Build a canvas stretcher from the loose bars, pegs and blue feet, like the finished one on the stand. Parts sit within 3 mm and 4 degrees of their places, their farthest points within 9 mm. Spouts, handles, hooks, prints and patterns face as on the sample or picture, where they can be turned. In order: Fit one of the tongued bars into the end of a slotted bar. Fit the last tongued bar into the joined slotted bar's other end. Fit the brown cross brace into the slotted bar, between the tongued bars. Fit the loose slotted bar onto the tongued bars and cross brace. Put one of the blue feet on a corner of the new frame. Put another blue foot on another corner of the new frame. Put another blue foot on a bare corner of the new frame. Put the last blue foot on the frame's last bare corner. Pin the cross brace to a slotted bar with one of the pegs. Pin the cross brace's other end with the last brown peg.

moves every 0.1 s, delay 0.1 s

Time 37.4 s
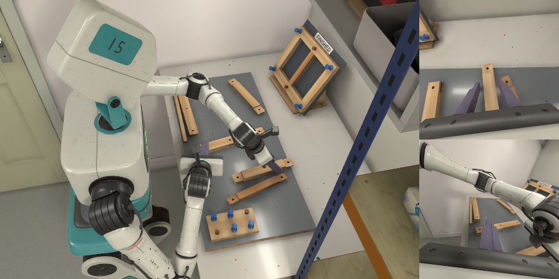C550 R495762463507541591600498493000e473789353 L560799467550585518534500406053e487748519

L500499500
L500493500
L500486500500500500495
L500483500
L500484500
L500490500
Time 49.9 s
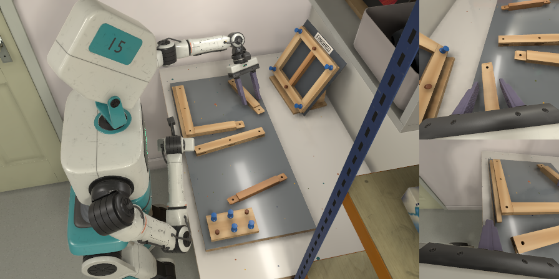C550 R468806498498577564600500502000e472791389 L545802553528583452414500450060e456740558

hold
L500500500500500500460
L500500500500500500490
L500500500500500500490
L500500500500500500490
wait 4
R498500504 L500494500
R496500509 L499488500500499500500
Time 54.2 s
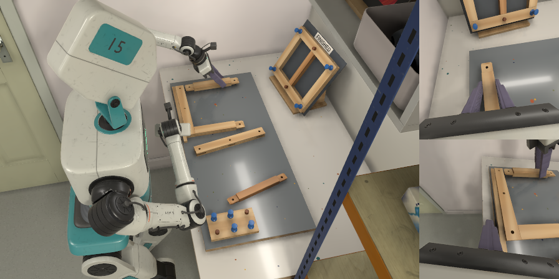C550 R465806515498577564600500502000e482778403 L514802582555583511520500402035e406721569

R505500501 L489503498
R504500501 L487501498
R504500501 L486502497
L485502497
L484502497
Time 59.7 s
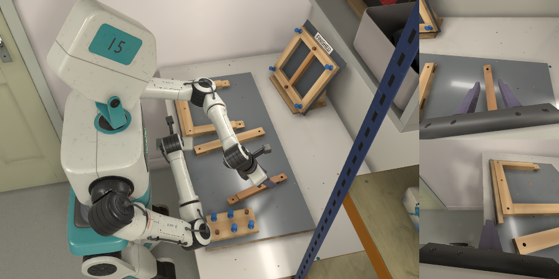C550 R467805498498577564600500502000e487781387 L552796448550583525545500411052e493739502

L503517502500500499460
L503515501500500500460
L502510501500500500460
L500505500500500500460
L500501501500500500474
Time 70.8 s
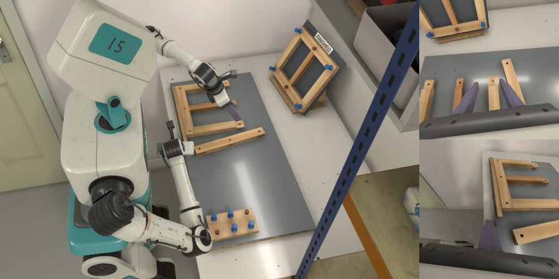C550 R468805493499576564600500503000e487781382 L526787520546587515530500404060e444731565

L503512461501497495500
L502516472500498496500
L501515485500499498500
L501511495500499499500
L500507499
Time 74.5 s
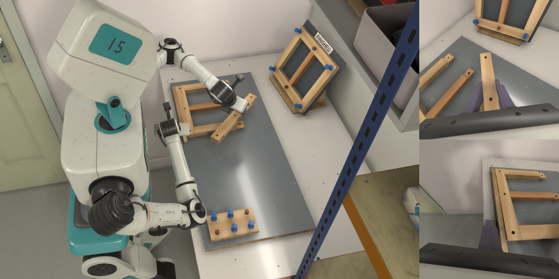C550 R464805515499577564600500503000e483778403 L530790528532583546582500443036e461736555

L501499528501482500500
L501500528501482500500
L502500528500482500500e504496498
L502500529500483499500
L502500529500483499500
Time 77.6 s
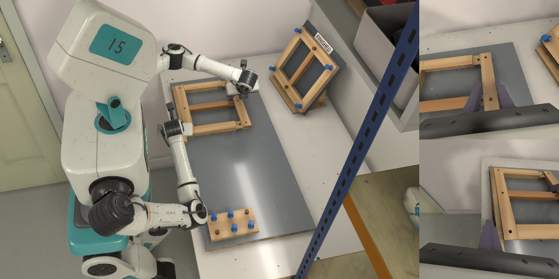C550 R466806516497577564600501504000e484778403 L528802562490583555598498520036e464740552

L483500500
R506501501 L482500498
R507501501 L482501498
R509501501 L484502498
L486503498
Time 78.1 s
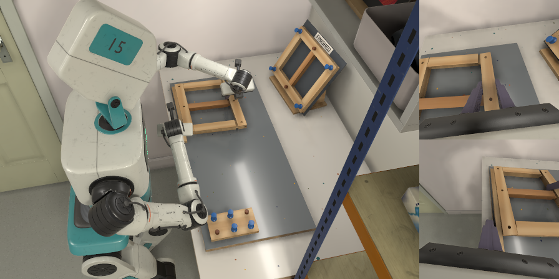C550 R465806516496577564600502504000e484777403 L523802562491583555598496521036e460740556

hold
hold
R507501501 L491503501
R501501501 L492503505
R500500501 L495501508
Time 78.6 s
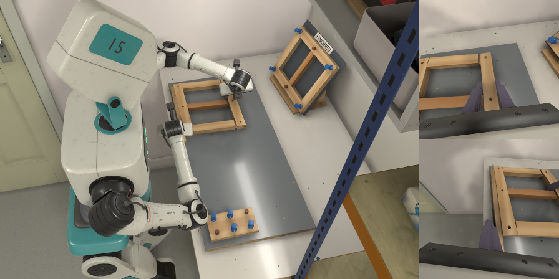C550 R465806515495577564600503505000e484778403 L522802562491583555598496521036e459741556

L499500509500500502516
L500500506
hold
L500499500
hold
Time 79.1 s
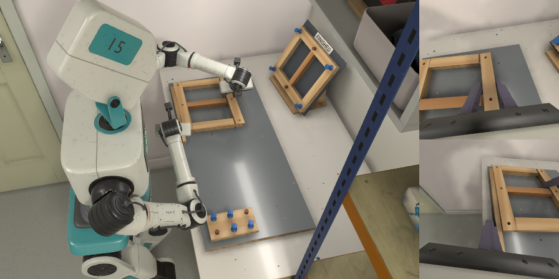C550 R465806516498577564600500503000e483778403 L521802566488583555598500521041e459740556

hold
L500499500
L500495500
L500490500500501500500
L501486499499506501500
L502484499498511501500
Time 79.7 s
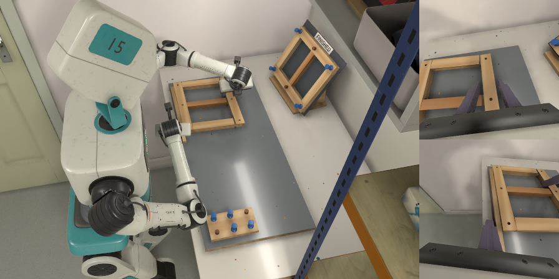C550 R465806516498577564600500503000e483778403 L521801566488583555598500521052e459739557

L503487499498515501500
L503493498497518502500
L504496497497519502500
L506497496497519502500
L506497496497519502500
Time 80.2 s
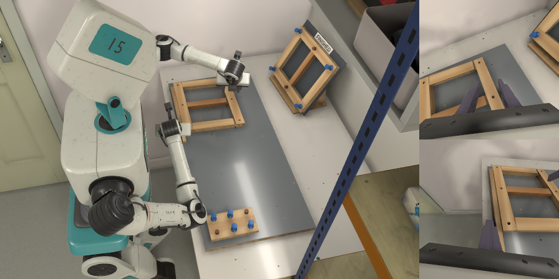C550 R465806516498577564600500503000e483778403 L522794564502585553600503492052e453736561

L506498496497519502540
L506499495497519501540
L506499495497519501540
L506499495497519502540
L507500495497519502540
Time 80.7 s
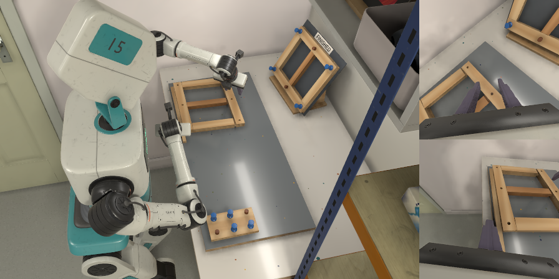C550 R465806516498577564600500503000e483778403 L526793562517588544590505456053e446734564

L506500495497518501537
L505501495497518501500
L506500496497519502500e490493504
L506500495497519502500
L506500495497519502500
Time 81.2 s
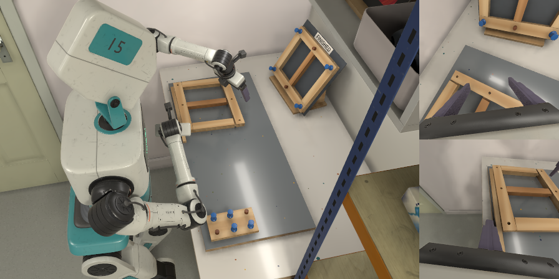C550 R465806516498577564600500503000e483778403 L529793559528591531568505427112e441732566

L506502495497519502500
L506502495497519501500
L505502495497518501500
L505502495497518501500
L505503496498517501500
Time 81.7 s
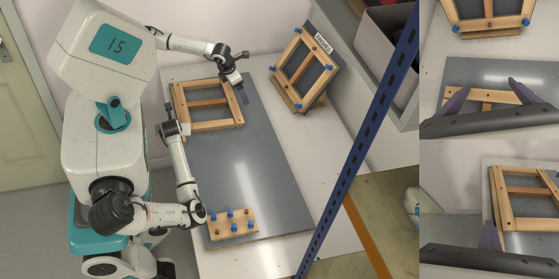C550 R465806516498577564600500503000e483778403 L532794557533593517541502409112e438731567

L504505497499511501500
L502507498499505501500
L501505499
hold
L500500500500500500500
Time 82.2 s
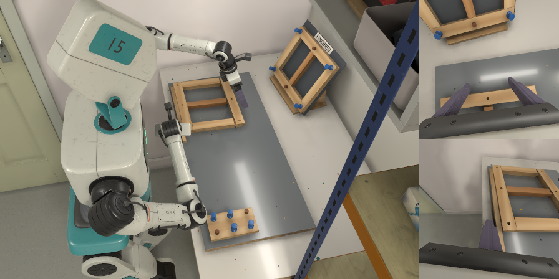C550 R465806516498577564600500503000e483778403 L534796555533594507521500402112e438732567

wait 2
R499500500 L498506502
R498500500500499500500 L497512505
R497500500 L496514506
R498500500 L496513505
R502500500 L494508503
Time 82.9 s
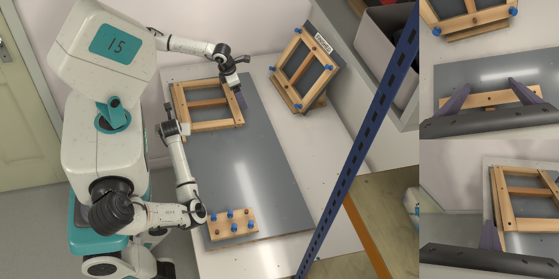C550 R464806516498577564600500503000e483778403 L533800556533594507521500402112e437732567

R507500501 L492504501
R507501501 L493502499
R506501501 L492503499
hold
L494504501
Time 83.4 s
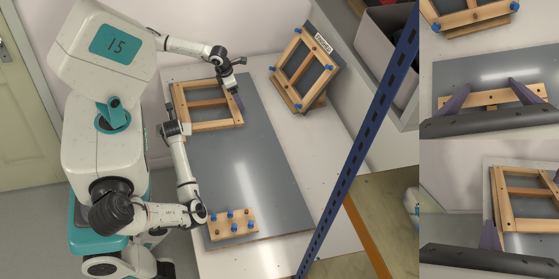C550 R465806516496577564600501504000e484777403 L531802557535594507521500402112e434732568

hold
hold
R507501501 L493504506
R509501501 L491504510
L491505509
L492505504
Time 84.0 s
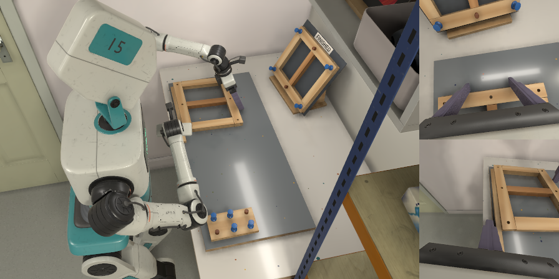C550 R465806516495577564600502505000e484777403 L530802559535593507521499402112e432732568

hold
hold
R512502501 L489506506
R514502501 L486507510
R516502501 L484508509
R518503501 L483509506500500504500
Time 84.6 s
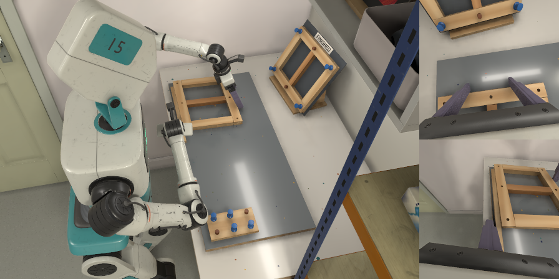C550 R465806516494576564600502506000e484777403 L529802560536593507520499402112e431732569

R519503501 L483509504
hold
hold
R520503500 L482510507
R520503498 L481510511
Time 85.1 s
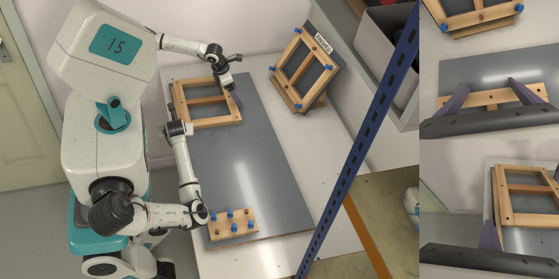C550 R465806516492576564600503508000e485777402 L529802562538592507520499402112e429731569

L482510509
L483510504
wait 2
R521503498 L484510499
L484510498
L484510497
hold
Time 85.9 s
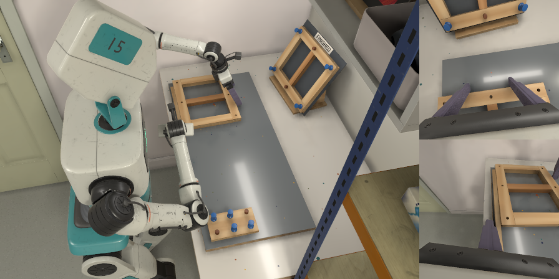C550 R465806516492576565600504508000e485777402 L528802564539592507521499402112e428731569

hold
R521503501 L484510495
R521503502 L485510492
hold
hold
R515503501 L489508496
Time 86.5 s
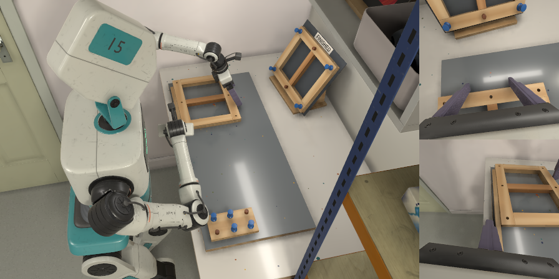C550 R465806515492576564600504508000e485777402 L528802564539592507520499402112e428731569

R509502500 L494505497
R503501499 L498503499
R498500499 L502500500
R497500498 L503500501
hold
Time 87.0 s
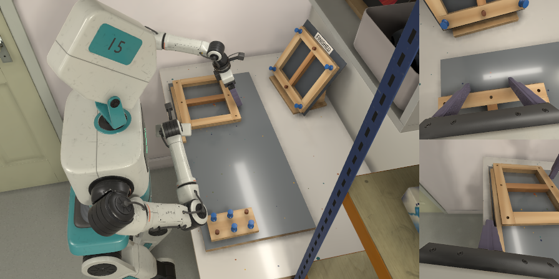C550 R464806515497577564600501504000e484777403 L528803564534594507521500402112e431732569

hold
L500499500
R499499501
R498495500 L500495500
R498490499 L500488500
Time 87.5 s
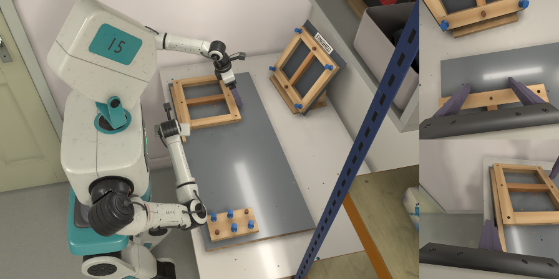C550 R464805515498577564600500503000e484778403 L529802564533594507521500402112e432732568

R497480499501500500500e500497505 L500478498500501499500
R498472497502500500540e501496505 L500471494500503499460
R506472491503501500540 L499469483500505499460
R516478482505501500540 L498472470500506498460
R520486469506501500540 L496482458499506498500
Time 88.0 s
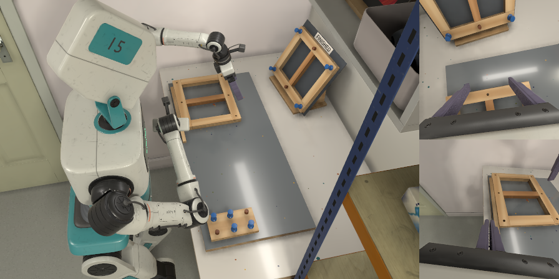C550 R465793512498574567600500503014e485776403 L529789559536593505515500401112e431729569

R520491458506501500540 L496491451499507498460
R519495453505501500526 L496497447499507498460e507498499
R519497452505501500500 L495500445499507498465
R518497452505501500500 L495500445499508497500
R518496452505501500500 L495501445499508498500
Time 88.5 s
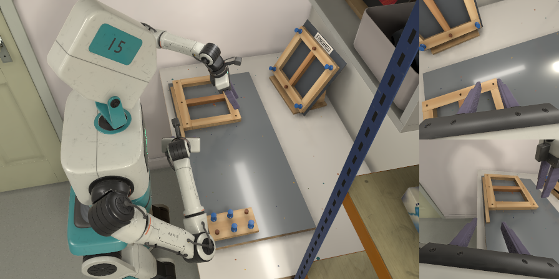C550 R475789488500566575600499501070e490780376 L526785531540591500502499400037e433728569

R519496452505501500500 L495500445499508498500
R520497452506501500500 L495500445499508497500
R519496452506501500500 L495500446499507497500
R519496452505501500500 L495500446499507498500e531506487
R519496452505501500500 L495501445500508498500e534505485
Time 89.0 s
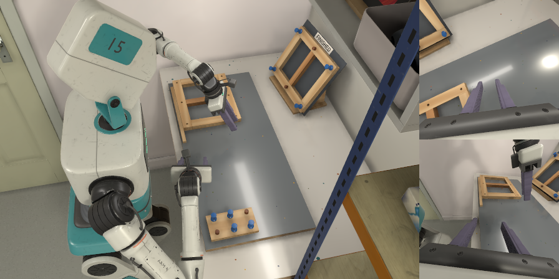C550 R486786461502558582600499498070e483775340 L523785501545589493488498401037e445732565

R519497452506501500500 L496500445500508497500e537506480
R519497452506501500500 L496500445499508497500e536507478
R520496452506501500500 L495500445499508498500
R522496452506502500500e466454464 L495500446499507498500
R522496452506502500500e465463473 L495500446499507497500
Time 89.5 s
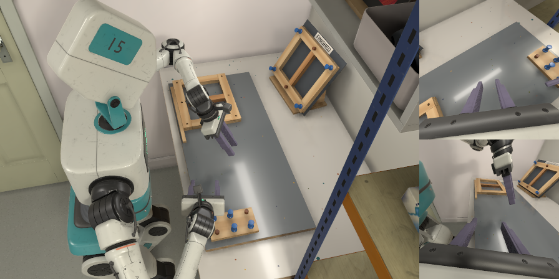C550 R496784435504548587600499496070e467752308 L520785470547587485473498404037e465735553

R520496453506501500500e470467481 L495500447499508497500
R519495455506501500500 L495500447499508498500
R519494455507501499500 L496499447500507498500
R520494454507500499500 L495500446500507497500
R521494453507501500500 L495500446499508497500
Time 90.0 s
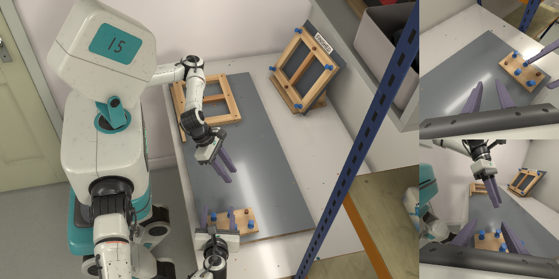C550 R507782409507539592600499493070e453730298 L517784441549585478460499408037e483739532

R521493453507501500500 L496502448499508497500
R521493453507501499500 L496505455499507498500e513501464
R520494453507502499500 L496508462499505498500
R519495454507502500500 L498509477499503498500
R518496458506501500500 L499509491
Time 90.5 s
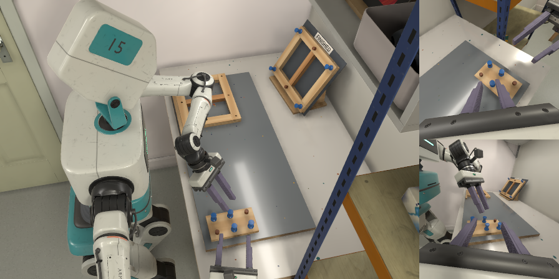C550 R519779382510527596600499490070e453718298 L515787416549582472450500413037e491740511

R513497469504500500500 L500506498
R508498481503500500500
R504500491
hold
hold
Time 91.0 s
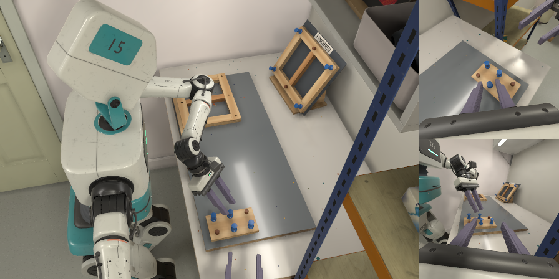C550 R524777369510521597599500490070e453725298 L515789415550582471449500414037e491742509

hold
hold
L502504499
L504509498
L504513498500501501500
L504515498
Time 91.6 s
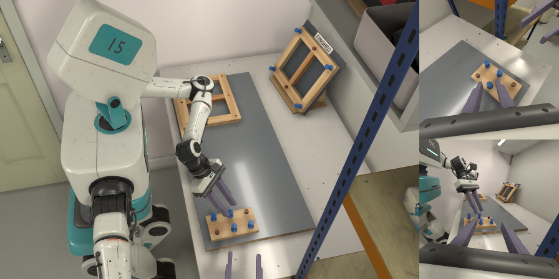C550 R524778370510521597599500490070e453725298 L516792414549582471449500414037e491743509

L504512498
L502507498500500500463
L501503499
L500502500
hold
